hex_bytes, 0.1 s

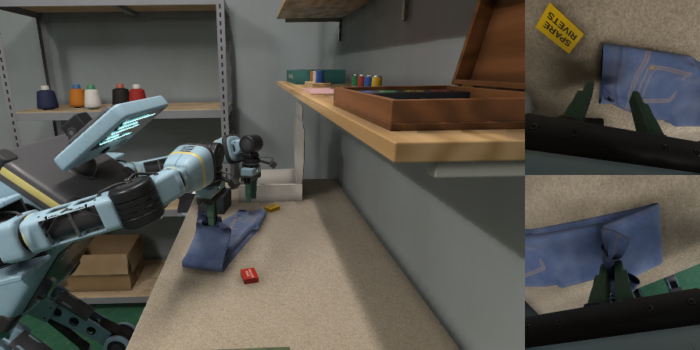R -156 442 1074, 0 100 5, -28 5 -96, 8. L -51 481 1400, -2 100 -9, -28 -9 -96, 54. Base. Camera 561, 0 27 96, 100 1 0

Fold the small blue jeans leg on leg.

7FE7968737E7803800F20800800800800800800834800800800
